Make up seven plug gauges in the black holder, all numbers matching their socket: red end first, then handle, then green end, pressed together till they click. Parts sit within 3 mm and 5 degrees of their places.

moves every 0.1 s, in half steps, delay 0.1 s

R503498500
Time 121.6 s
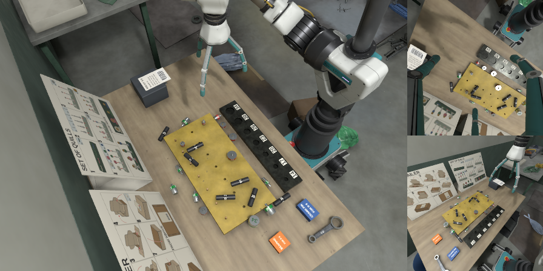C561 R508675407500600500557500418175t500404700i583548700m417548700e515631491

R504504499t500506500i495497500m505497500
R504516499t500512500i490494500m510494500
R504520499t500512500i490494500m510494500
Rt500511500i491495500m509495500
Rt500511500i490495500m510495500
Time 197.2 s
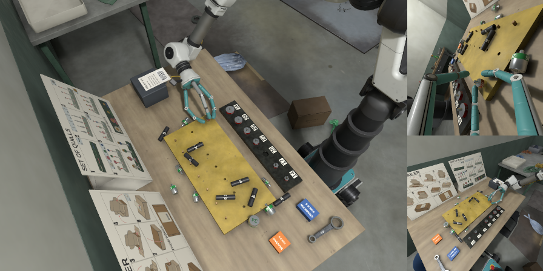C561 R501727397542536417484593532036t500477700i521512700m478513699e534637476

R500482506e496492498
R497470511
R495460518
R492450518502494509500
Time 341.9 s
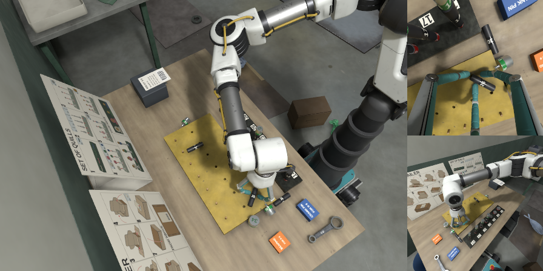C561 R539731324500600500461500408028t500480700i517510700m483510700e520643409

Rt500505500m505497500
Rt500505500i496497500m505497500
Rt500505500i496498500m505497500
Rt500501500i495498500m501500500
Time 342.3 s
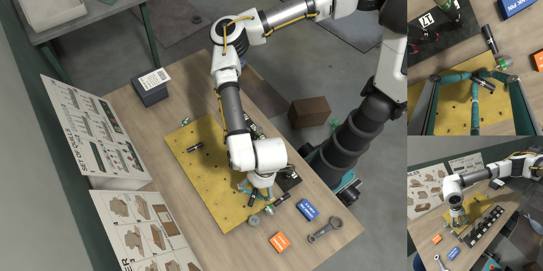C561 R539731324500600500461500408017t500485700i514507700m487508700e520643409

Rt500503499i495498498m505497498
Rt500507497i490495496m510494496
Rt500511496i486492494m515492494
hold
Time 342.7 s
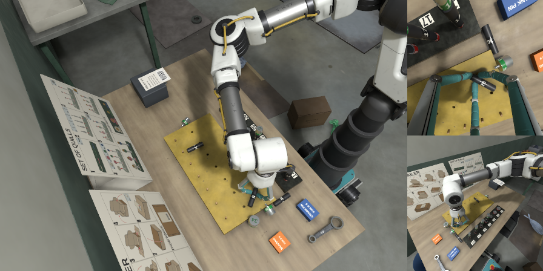C561 R539731324500600500461500408013t500488699i512507699m488507699e520643409

Rt500508497
hold
Ri487493495
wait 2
R503488500t500509497i485492494m516493494
R503476500i484492494
R503450503497500500500m517493494
R501424510493504495500
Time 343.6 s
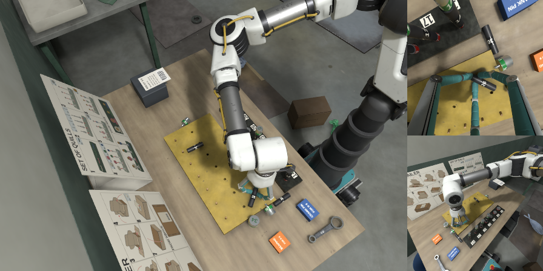C561 R539729324500600500461500408013t500489698i512506699m488507699e519641410

R497390524484512482500
R493364541474522465500
R487352557471536443500
R485354573473546428500
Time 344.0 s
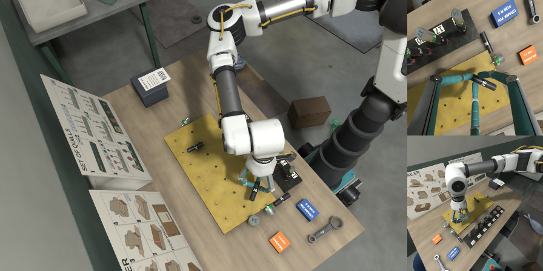C561 R539713328511599491454497411012t500489698i512506699m489507699e517636426

R484368587483556416500i483493493
R482386600495562408500
R482412615508570401500
R483440628517574396500
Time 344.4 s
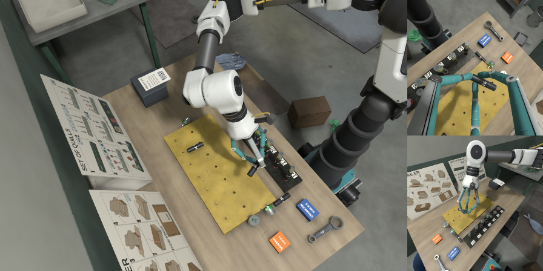C561 R539691341547584473432515429012t500489698i512506699m489507699e521636450

R485472637524578395500
R488500640529580394500e573500641
R492530636531582394500e579494633
R496554627530580393500e578490618
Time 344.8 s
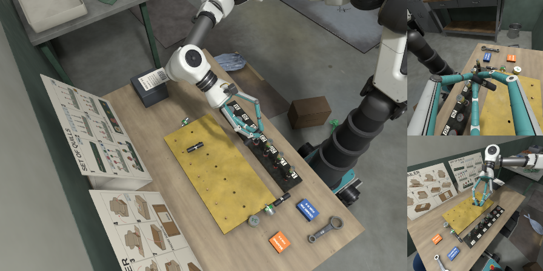C561 R538685361572554456431563465012t500489698i512506699m489507699e532637473

R499580616527578392500i483494493m517493493
R501598603523574396500
R501610585515560412500
R502612568509546433500
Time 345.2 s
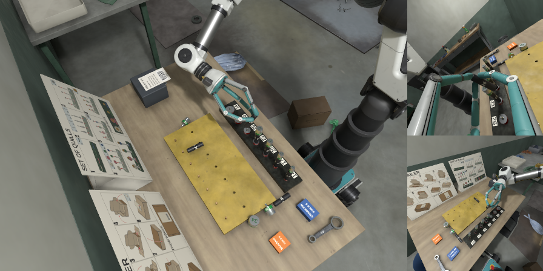C561 R538695378569519430472596498012t500489698i512507699m488507699e543638486

R503596543504528456500
R504574523
R504544510500506492500
hold
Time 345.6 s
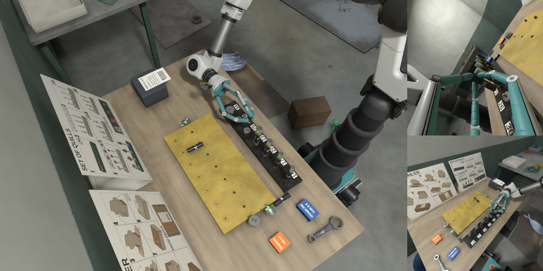C561 R537709384560504420497600503012t500489698i512507699m488507699e545645485

Rt500507498i482494494m518493493
hold
hold
hold
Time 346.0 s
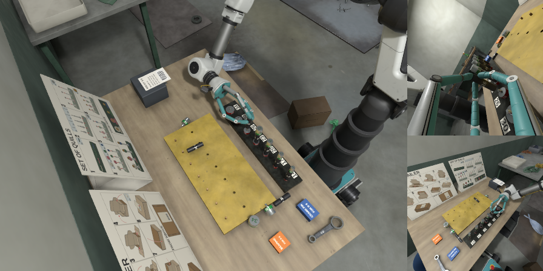C561 R537711385560504420497600503012t500489698i512507699m489507699e545646485

R504502499500500500500
R504506499500500497500
R503512497499500496500
R501514499
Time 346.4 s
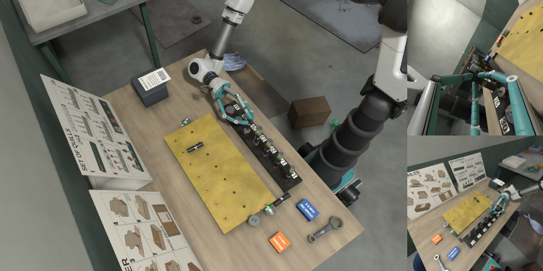C561 R537712384560503420498600503012t500489698i512507699m489507699e545647484

R501514499
R503512500i482493493m518494493
R504512499
R503514500
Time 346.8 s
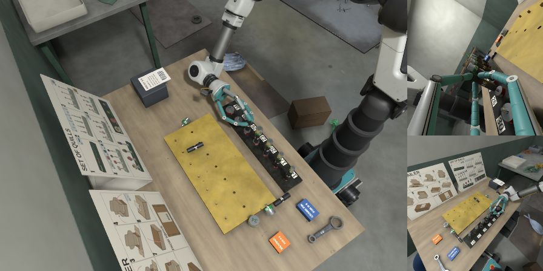C561 R537714384560502420499600502012t500489698i512507699m489507699e545649483

R503514500
R503514500
R504512499
R504514499
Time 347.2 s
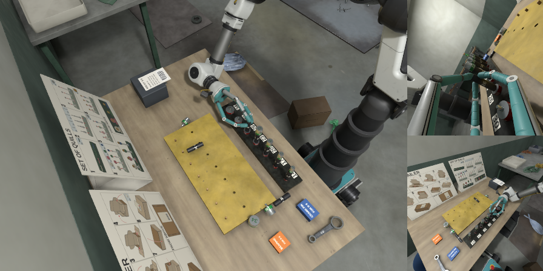C561 R537717384560502420499600502013t500488699i512506699m489507699e545651482

R504516499
R503518500t500508498i481495493m519495493
R503520500
R503522503
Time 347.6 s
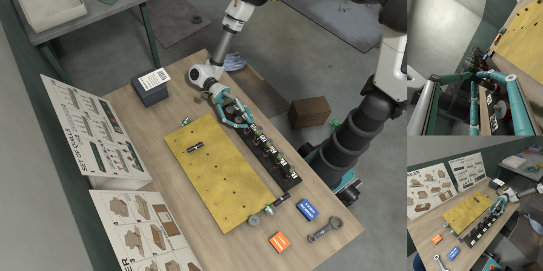C561 R537718384560501420499600501014t500484700i512503698m488503699e545653481

R503524503i482498494
R504526502
R503496500501500501500t500517495i485497495m515497495
hold
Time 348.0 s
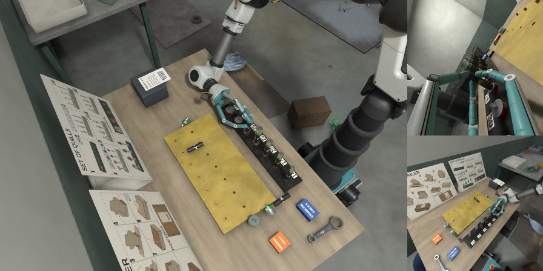C561 R537719384560501420500600501016t500480701i512500698m488500698e545654480

hold
Rt500515495i484496494m516496494
Ri484494493m517494493
hold
R506500500503500500500t500508498i490497497m510496497
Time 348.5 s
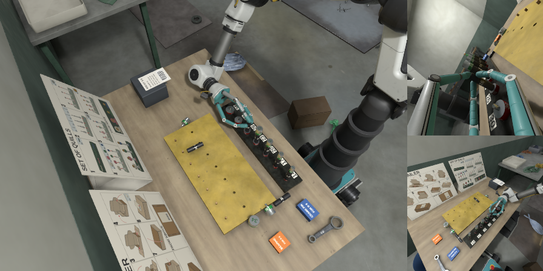C561 R537718384560501420499600501013t500484700i512502698m488502699e545653481

R506498500t500501500i498499500m502499500
Rt500499500i501500500m499500500
Rt500499500i501501500m499501500
R503496500t500499499i501502499m498501499
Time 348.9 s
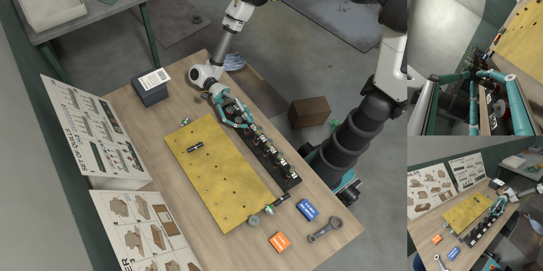C561 R537718384560502420499600502017t500482700i514502699m487502699e546652481

Rt500498500i501502500m498502500
Rt500494500i506506500m494505500
Ri505506501m495506501
Rt500498499m497505500
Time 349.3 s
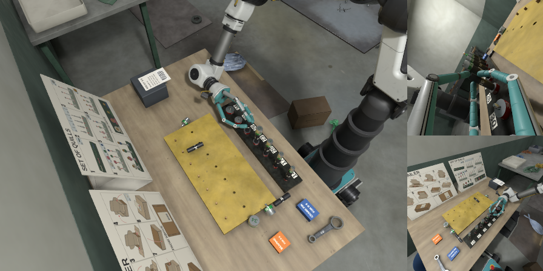C561 R537718384560502420499600502027t500478700i517507699m483506699e546652482

Ri501503500m499503500
R501488499t500502500m500502500
R501476501i500501500
R498460504
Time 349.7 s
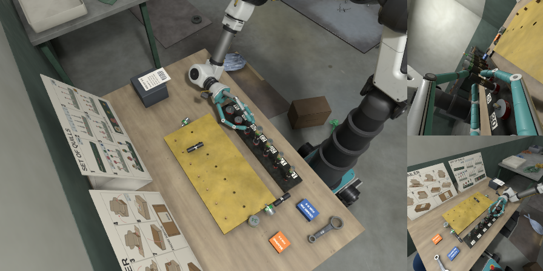C561 R537717384560502420499600502031t500478699i519511699m481510699e546651482

R497448508501500501500t500498500i502501500m498501500
R487440509501500507500t500494500i505503500m495503500
R474438513502498511500t500495500i504503500
R441456515513496523500
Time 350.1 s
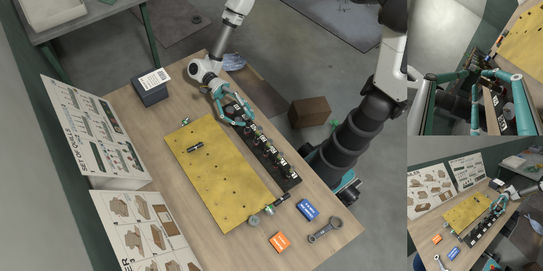C561 R535710386560504420497600503038t500474700i522512699m478512699e546645486

R406478517525492534500
R377500519540490542500
R369512518548490545500
R366518518554496545500
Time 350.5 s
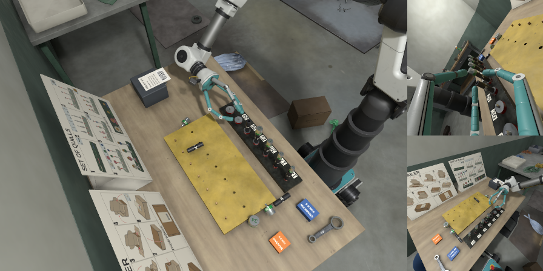C561 R521708389561525425480597516042t500473700i523514699m476514700e541641483

R367518520556500544500
R369520518556504544500e462472461
R370522517556506544500
R382526515550508538500
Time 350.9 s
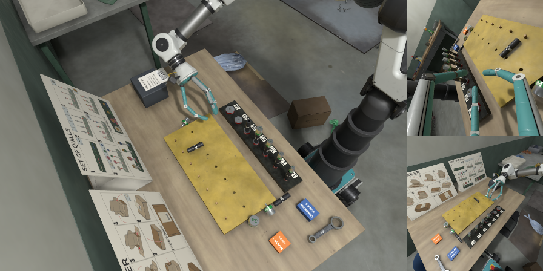C561 R499714393551559438458580542042t500473700i523514699m476514700e535637477

R397530514542510532500
R429536510530510521500
R457536506519508512500
R481528503512504505500
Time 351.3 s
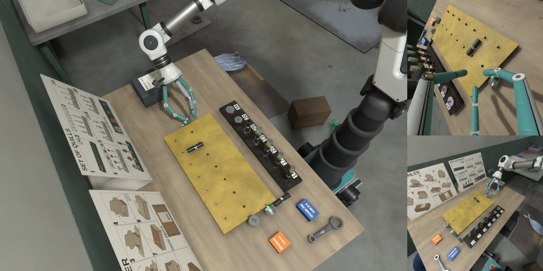C561 R482721396537579451449561560042t500473700i523514699m476514700e531636471

hold
R500504500
hold
hold
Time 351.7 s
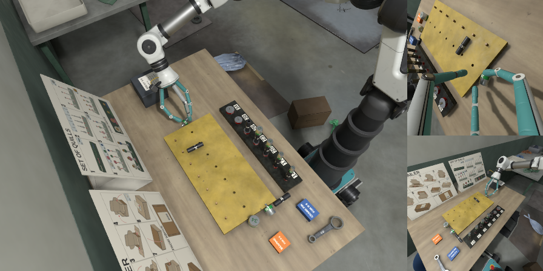C561 R480724396536581454450559563042t500473700i523514699m476514700e530637470

hold
R501498501493500495500
R500500503486502491500
R500504506480502486500
R500506506478502485500
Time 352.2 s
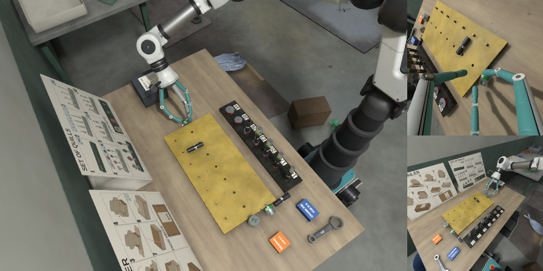C561 R479724396538578450451562561042t500473700i523514699m476514700e530639468

R501512504484500488500
R501516501
R504522499
R504522499
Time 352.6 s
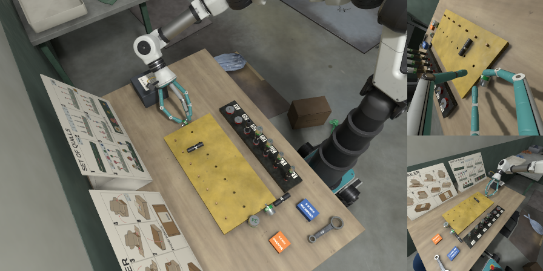C561 R479726397543571444456571556042t500473700i523514699m476514700e529643464

R504520499
R504514499
R503508500
hold
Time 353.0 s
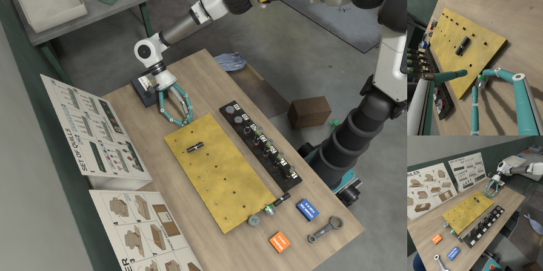C561 R479730397543571444456571555041t500473700i523513699m476514700e529645463

hold
Rt500503500i498500501m503499500
Rt500505500i496499501m504498500
Rt500505500i496499500m504498500
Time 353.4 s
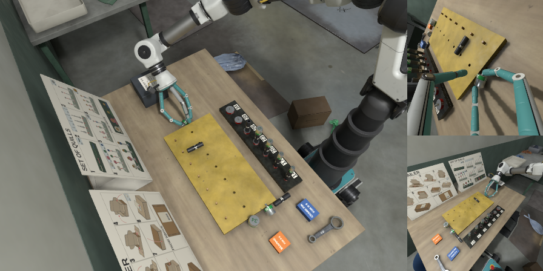C561 R479730397542571444456571555039t500474700i523513700m478513699e529645463

Rt500505500i500501500m504497500
Rt500502499i496498499m503498499
Rt500505498i490495497m508495497
Rt500505498i488494497m509495497
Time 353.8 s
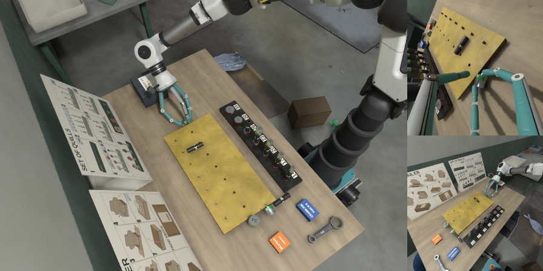C561 R479730397542571444456570556034t500480699i523512700m479512700e529645463

hold
Rt500503499m509497498
Rt500503499i489495497m510496497
Rt500502500
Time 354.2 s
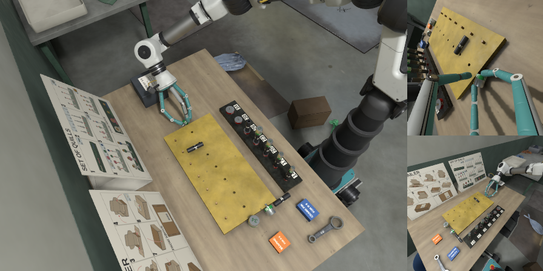C561 R479730397542571444456570556026t500485697i520511699m481509699e529645463

hold
Rm510497498
hold
hold
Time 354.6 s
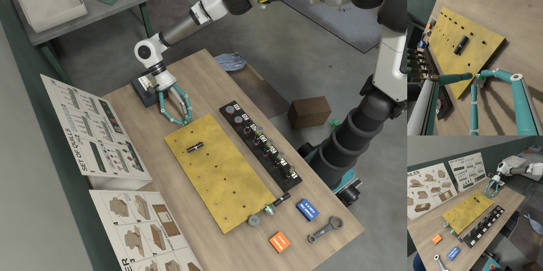C561 R479730397542571444456570556025t500487697i520511699m481508698e529645463

hold
hold
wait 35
R506482497
R506466495
